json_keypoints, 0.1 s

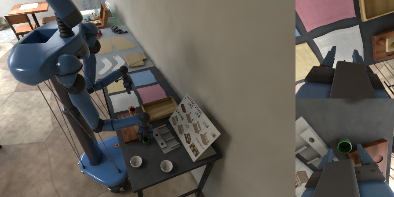R 437 -190 897, -1 0 -100, -99 -14 1, 76. L 294 282 962, 14 -4 -99, -14 -99 2, 55. Base. Camera 481 -965 2015, -1 73 -68, 100 -1 -3
{"right": {"points": [437.9, -189.1, 1016.8, 484.9, -183.0, 896.6, 389.7, -196.0, 897.1]}, "left": {"points": [277.2, 286.5, 1081.1, 288.6, 244.7, 963.1, 299.1, 319.1, 961.6]}, "base": [0.0, 0.0, 0.000]}

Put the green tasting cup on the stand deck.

{"right": {"points": [437.6, -189.0, 1014.3, 484.8, -182.8, 894.1, 389.6, -195.9, 894.5]}, "left": {"points": [277.3, 286.6, 1081.0, 288.7, 244.7, 963.0, 299.2, 319.1, 961.6]}, "base": [0.0, -0.1, 0.000]}
